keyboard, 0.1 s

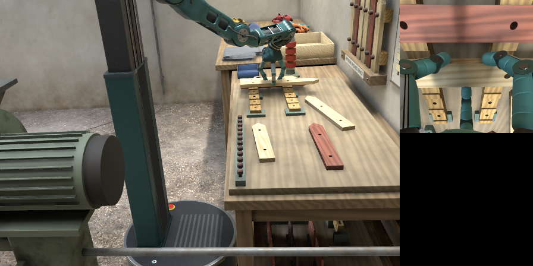R 295 548 1733, 1 100 0, 81 -1 -58, 60, tips 0 -35 152, 30 17 152, -38 22 153. Base. Camera 1401, -4 42 91, 100 9 0

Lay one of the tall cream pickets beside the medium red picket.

> d1 f1 x15
